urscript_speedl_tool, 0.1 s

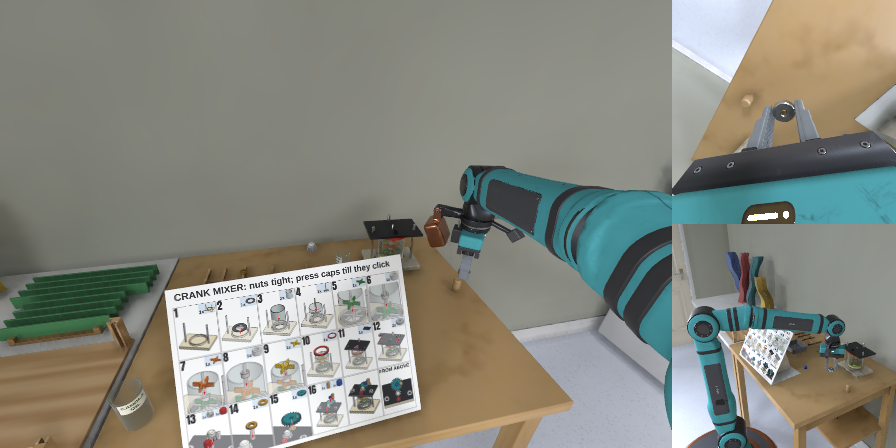R 318 455 611, 0 100 0, -49 0 -87, 29. Base. Camera 1393, 0 47 88, 100 1 0

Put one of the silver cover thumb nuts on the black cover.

speedl(in_tool([-0.094, -0.170, -0.067, -0.01, -0.01, -1.39]), a=5)
rq_move(255)
set_base([0.000, 0.000, 0.00])
